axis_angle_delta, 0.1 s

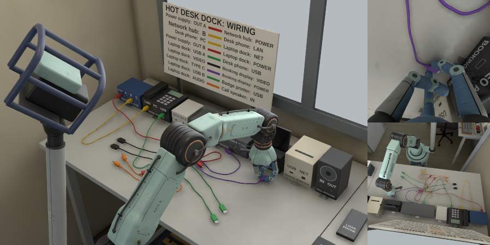R 591 -87 16, 1 -1 -100, 99 -13 1, 24, tips 0 28 102, 13 7 147, -14 8 147. Base. Camera -501 -759 1179, 59 56 -58, 65 -76 -7

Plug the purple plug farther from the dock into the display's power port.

gripper: 1.9; thumb: 0.0 0.0 -0.1; index: -0.4 -0.2 -0.1; middle: 0.2 -0.1 0.0
base: 0.0 0.0 0.0
